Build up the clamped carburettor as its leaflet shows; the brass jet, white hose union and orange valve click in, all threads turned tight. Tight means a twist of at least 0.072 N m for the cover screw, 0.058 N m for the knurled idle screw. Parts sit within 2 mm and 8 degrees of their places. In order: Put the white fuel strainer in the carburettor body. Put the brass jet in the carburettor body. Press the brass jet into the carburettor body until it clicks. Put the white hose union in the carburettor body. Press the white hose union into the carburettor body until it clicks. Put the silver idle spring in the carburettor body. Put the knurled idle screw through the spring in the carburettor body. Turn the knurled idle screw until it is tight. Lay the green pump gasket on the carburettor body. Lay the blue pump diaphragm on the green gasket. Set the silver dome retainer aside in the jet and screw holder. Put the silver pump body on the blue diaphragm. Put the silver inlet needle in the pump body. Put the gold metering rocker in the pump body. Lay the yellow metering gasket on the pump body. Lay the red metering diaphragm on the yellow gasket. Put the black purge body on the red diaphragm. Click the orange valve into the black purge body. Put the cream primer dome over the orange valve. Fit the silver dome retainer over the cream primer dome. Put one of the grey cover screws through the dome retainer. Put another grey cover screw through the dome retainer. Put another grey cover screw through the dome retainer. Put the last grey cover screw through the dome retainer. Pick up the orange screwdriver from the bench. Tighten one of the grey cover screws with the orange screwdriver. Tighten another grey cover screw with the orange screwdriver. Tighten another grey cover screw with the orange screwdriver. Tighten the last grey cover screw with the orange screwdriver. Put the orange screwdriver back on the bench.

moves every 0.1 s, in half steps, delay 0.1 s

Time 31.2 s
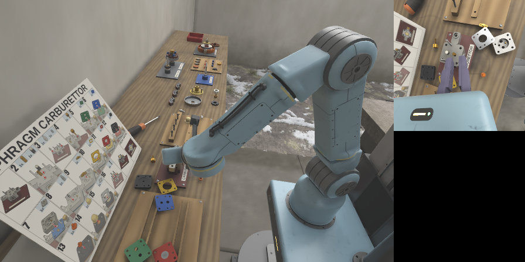C537 R497624381480566572596500526011e566535357

R503502505478556499500
R501502502479556501500
R501502502479558503500
R501504502480556505500
R500502502479556509500
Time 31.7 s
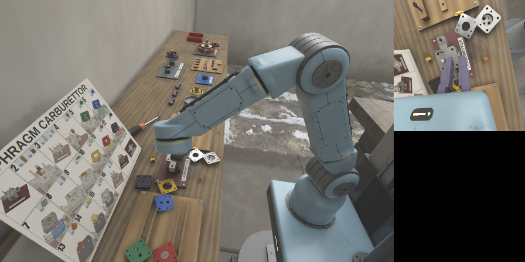C537 R497624381517580558596500473011e558540361

R498502501481556512500
R498502501483556512500
R496504501483556512500
R496502501484556515500
R493502502487556517500
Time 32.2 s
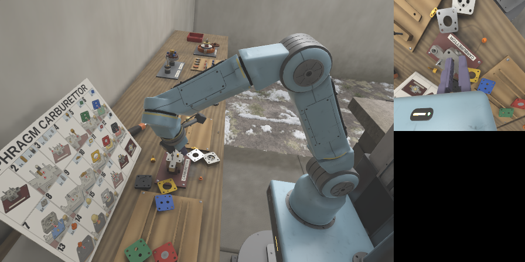C537 R497625382531591529569499428011e554541367

R494502500489556518500
R493502502491556518500
R493502504493556521500
R493502504497556522500
R491502504499556522500
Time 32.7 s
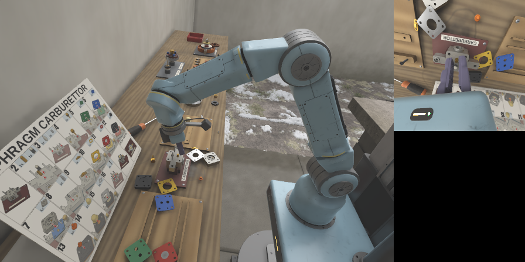C537 R495626383523597505522500403011e557540371

R491502504501556521500
R492504506501552519500
R492504506504546517500
R495506505503536513500
R498510501502520509500e503498488
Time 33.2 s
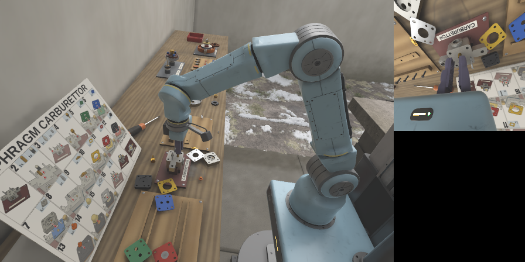C537 R493626384504600499473500404011e562537370

R498508501501510504500
R500502500
hold
hold
R500504500
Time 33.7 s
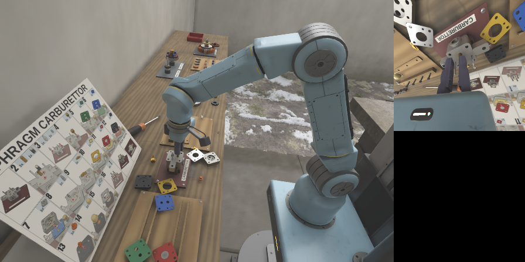C537 R492628384500600499463499407011e562536369

R500510502
R499512504
R499512504502500500500
R501514504
R501518504
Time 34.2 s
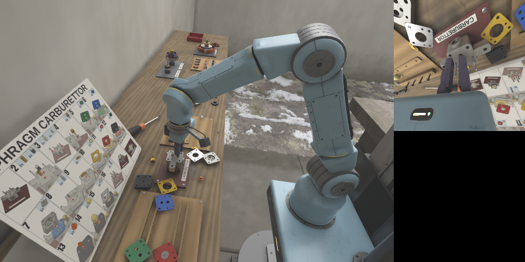C537 R492629385499600500463500407011e562537369

hold
hold
hold
R500502506
R500484506
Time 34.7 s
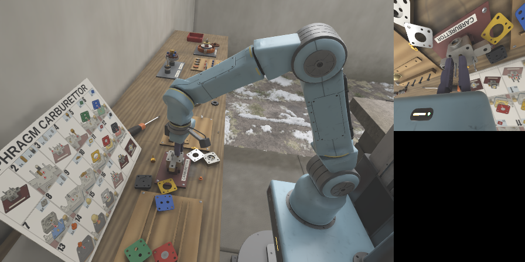C537 R492629385499600500463499407011e562537369

R501466504
R501456504502500500509
R500470525503500503500
R500488549502500507500
R502504577503500511500
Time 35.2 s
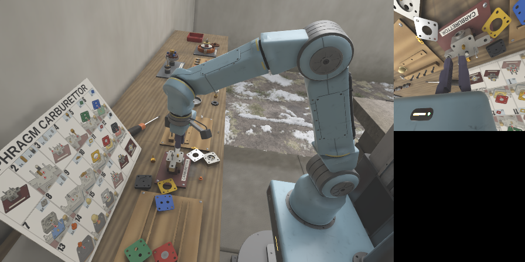C537 R492622388499600501463501407017e565535370

R503514597506502516500
R502520610508502516500
R503520614508502516500
R503520612506502518500
R503520614508502518500
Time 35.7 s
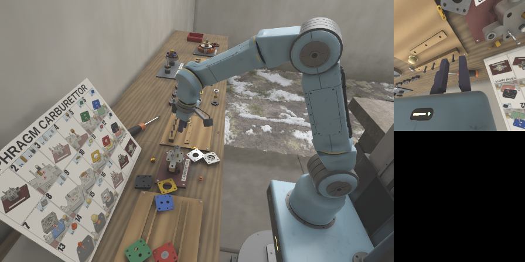C537 R493625413486599507462501407020e565535378

R502520616508502518500
R503520614508502518500
R503520612508502518500
R503520614508502516500
R503518612508502516500
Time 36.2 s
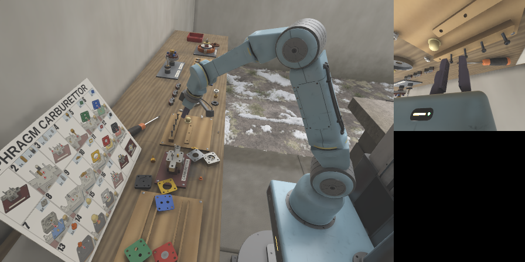C537 R494631444470594513461500408020e563539394

R502518608508502516500
R500520591507502514500
R495522569505502512500
R490522541
R489522518
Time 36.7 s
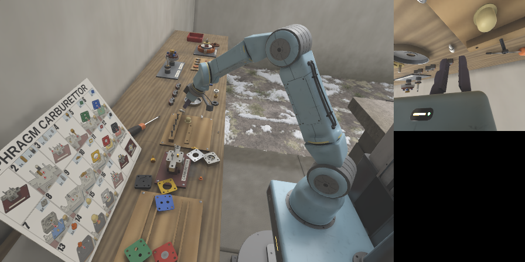C537 R494636470458589519459501409020e564546411

R491516504
hold
hold
hold
hold
R496512501
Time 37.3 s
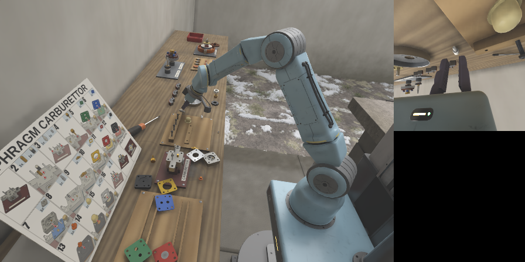C537 R492640472457588520459501409020e562548414

R491524504
R488528505
R490520506
R495516505
R497510505
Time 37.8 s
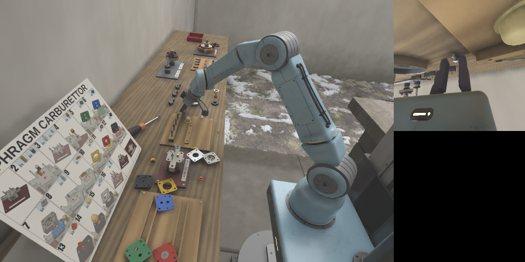C537 R490645473458588520459501409020e559551417

hold
hold
R500500500500500502488
hold
hold
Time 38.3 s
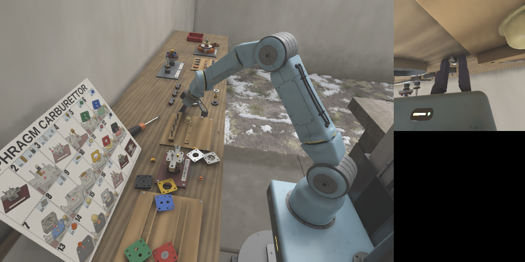C537 R490646474457588520459500409016e559552418

hold
R500500500
R500500500500500498497
R500500500500500500497
R500500500500500500497
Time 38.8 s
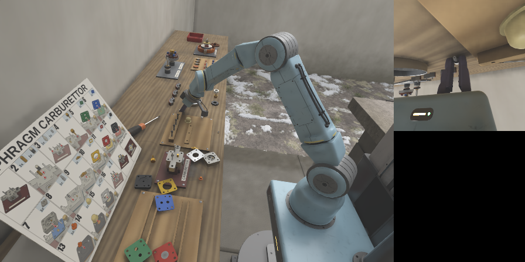C537 R490646474457588520459501409011e559552418

R501500502500500500497
R500498498500500500497
R507486498500500500497
R512470495500500500497
R512458495500500500497
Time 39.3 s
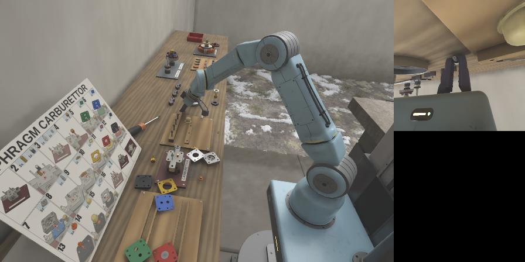C537 R491644473457588520459501409011e560551417

R508458492499498498497
R503460480496492493497
R500466459493484486497
R498472434492474475497
R500480416490466465500
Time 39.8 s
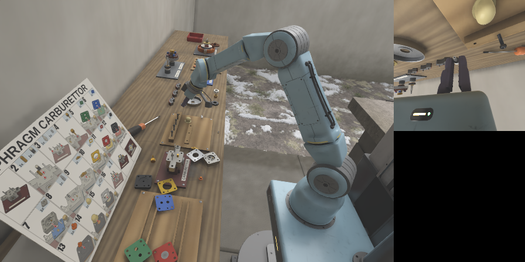C537 R492634468461591515465500406011e563546411

R499484405491462461500
R501484403494460459497
R501482403496458458500
R501484403498458456500
R501484405502460457500e466506446
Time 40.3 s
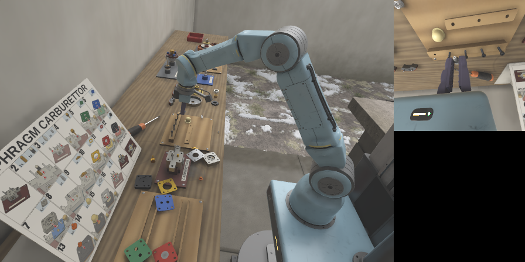C537 R492628441497600500503500400011e557545400

R501482403506458458500
R501480403511458457500
R500480409512460460500
R498480409516458461500
R499482411518458461500
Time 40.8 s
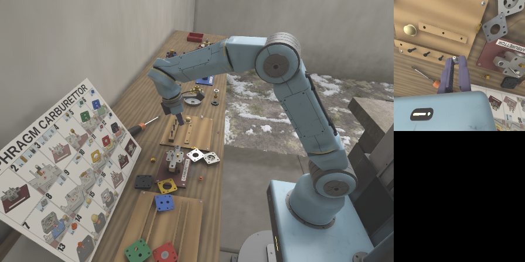C537 R493623416532594515540501408011e550546385

R497480411522460462500
R497478413523460465497
R495478410527460467500
R495478414528460470500
R495478414530460472500
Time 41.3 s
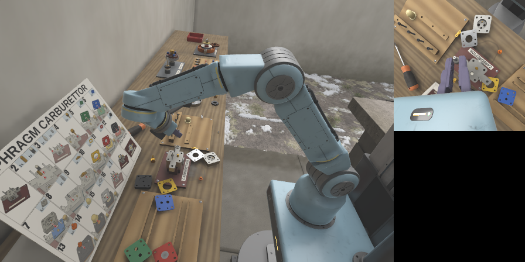C537 R492617392548573549571500430011e544549366

R493480420531462475500
R494494433528470480500
R494512449522476487500
R497538472514486493497
R498556485507492496500
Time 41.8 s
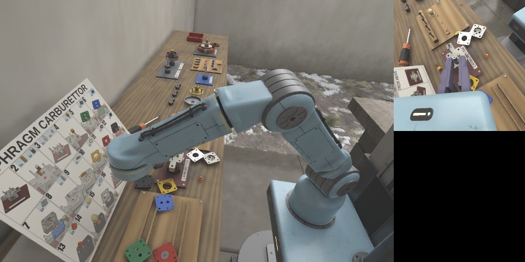C537 R490616374540549577589500453011e543554347

R499558496
R500544498
R500524500500500502497
hold
hold
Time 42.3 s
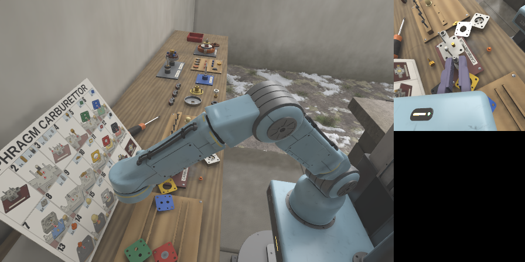C537 R490627373539547579589500455011e538559344

hold
R500502500
R499504498
R499506498500498500500
R499506498
R500504500
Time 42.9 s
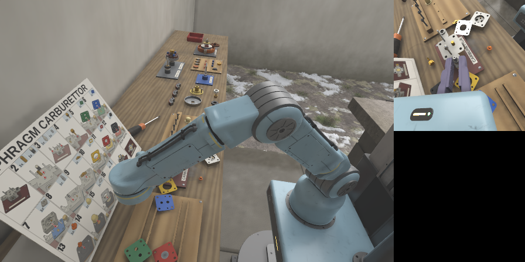C537 R490628373539547579590500456011e538560344

R500504500
R500506500
R500508500
R500506500
R500502500
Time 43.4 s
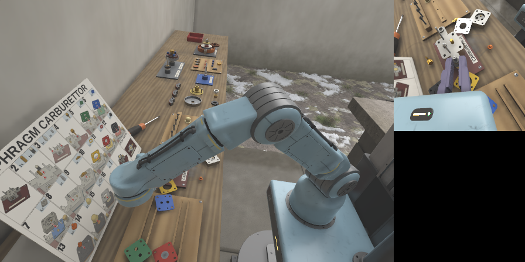C537 R490630373539547579590500456011e538560344

hold
hold
R500500500500500500510
R500500500500500500507
hold
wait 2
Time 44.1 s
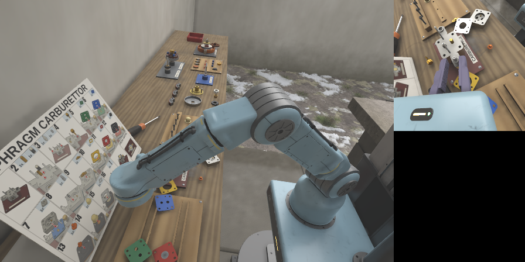C537 R490630373539547579590500456021e538560344

R500500498
hold
hold
hold
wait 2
R495492488
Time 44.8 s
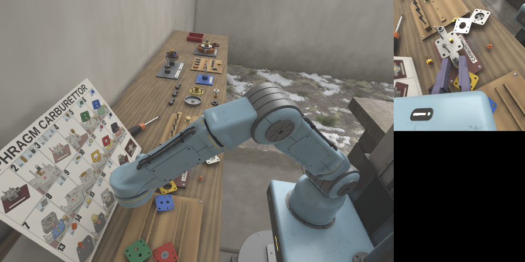C537 R490630372539547579590500456018e538560344

R489484477
R488478474
R492476484496500501500
R497480495488502505500
R501488504479504511500
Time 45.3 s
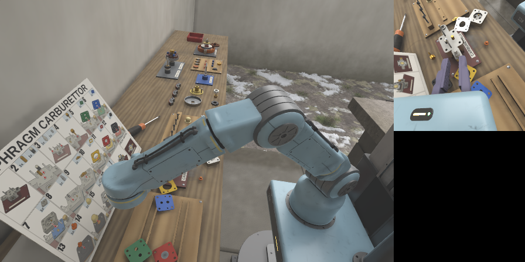C537 R488625368538550578590500456018e538560342

R501496511467506517500
R501498511457508522500
R500498510454510526500
R500498508456508526500
R500500508461508523500
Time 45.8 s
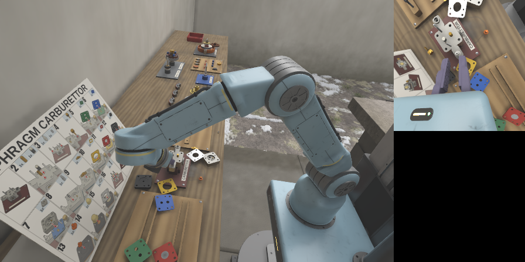C537 R488624370531579553587500450018e544550355

R500500508461508523500
R498500508459508525500
R498498510458508529500
R498498510460508529500
R498498508463506526500
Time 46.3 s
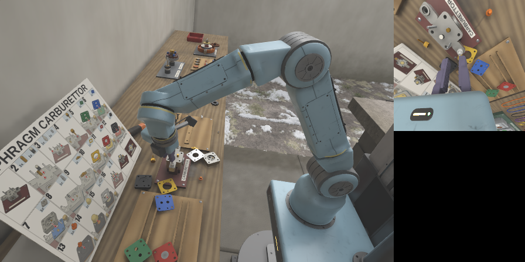C537 R488624373512598518583500444018e555541369

R499504506473506518500
R499510504485504511500
hold
hold
R500500500
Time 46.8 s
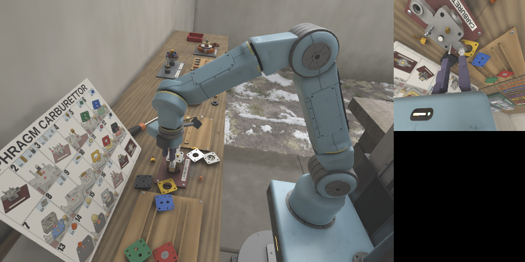C537 R487625374500600500581500441018e561537376

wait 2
R500506500
R500510500
R500512500
R500510500
R500516500
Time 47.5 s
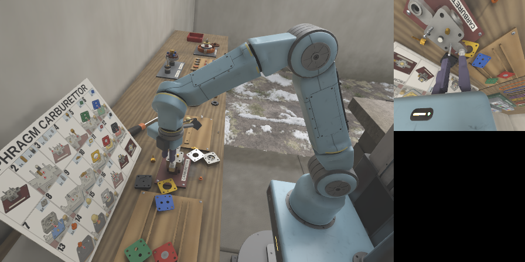C537 R487626374500600500581500441018e560538376

R500520500500500500500
hold
hold
R500502500
R501486502
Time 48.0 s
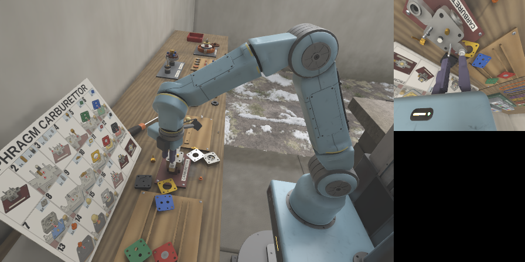C537 R487626374499600500581501441018e560538376

R504476509500504500500
R507474522500508502500
R513486547500516500500
R521498573500526500500
R526506593500532500500
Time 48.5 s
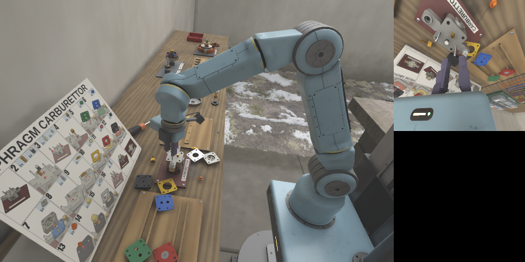C537 R489622379500600500577500436018e563536377

R530510602498536500500
R531510609500538500500
R534510613500538500500
R532510611500538500500
R532510611500538500500
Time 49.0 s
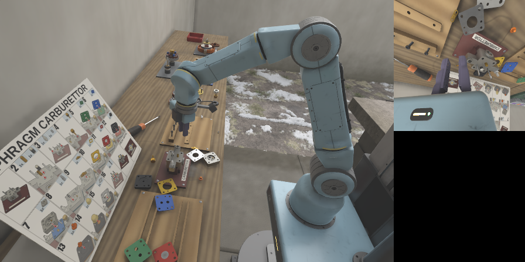C537 R497624406500600500552500414018e567535385

R531510609500538500500
R532510611500538500500
R532510611500538500500
R531510607500536500500
R531510607500536500500
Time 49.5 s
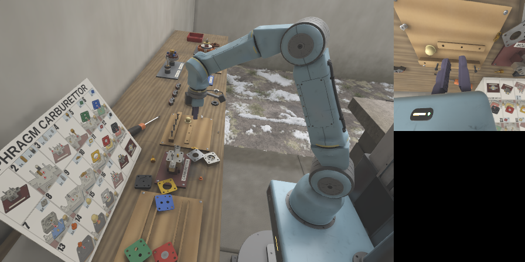C537 R506627437499600500518500402018e566538396

R529512600500534500500
R522516578502528500500
R516522553502518500500
R508528527500510500500
R501530511
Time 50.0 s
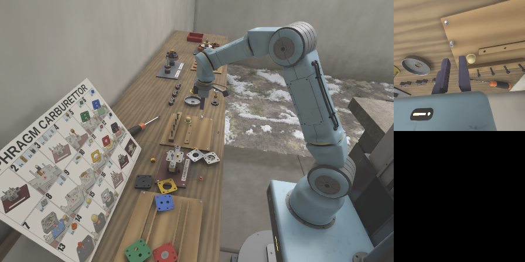C537 R513631460499600500490500400018e564543407

R500518500
hold
hold
hold
R501512502
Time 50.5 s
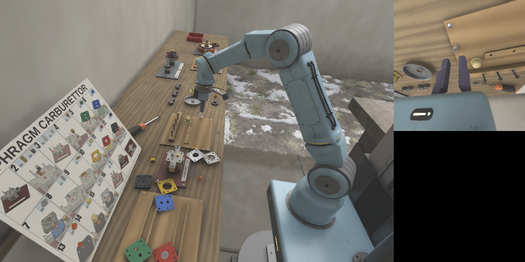C537 R513635461499600500489500401018e563545408

R503522503502500499500
R501530502
R500528500
R500524500
R500520500
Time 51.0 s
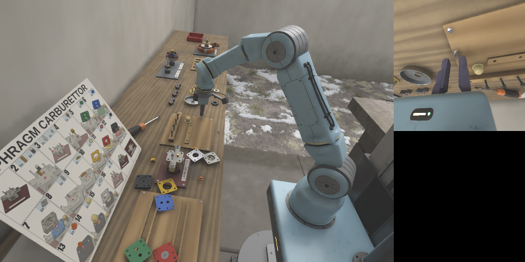C537 R513640461500600501489501401018e561546409

R500512502
R501508504
hold
hold
R500500500500500500489
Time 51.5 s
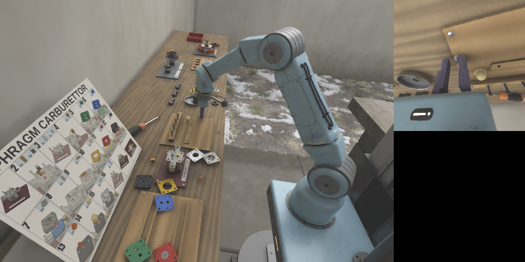C537 R513643462500600501489501401018e560548411

hold
hold
hold
hold
hold
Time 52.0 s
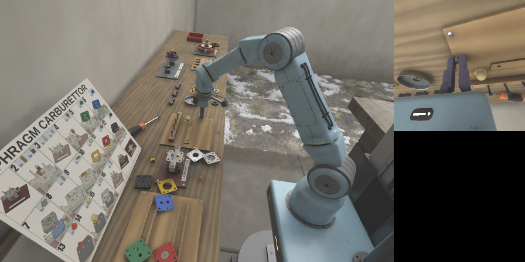C537 R513644462500600501489501401008e560548411

R500486500
R499472496
R496466484
R489470468
R480474441
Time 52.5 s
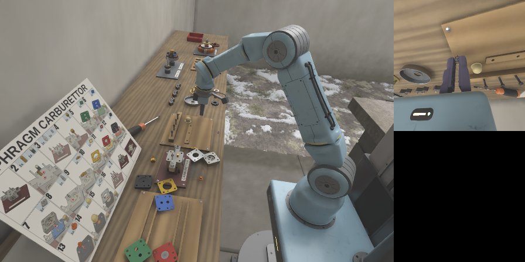C537 R513638460500600501489501401008e561546409

R473478419
R468480404
R466482397
R466482395
R464482394
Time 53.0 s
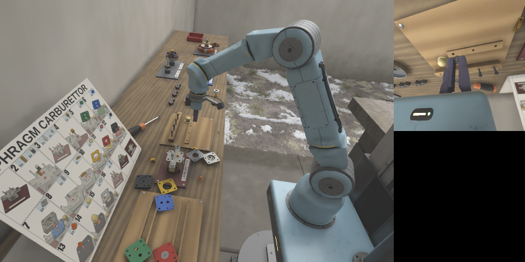C537 R505632436500600501489501401008e563540396

R464482396
R466484397
R466482397
R467482399
R472488415
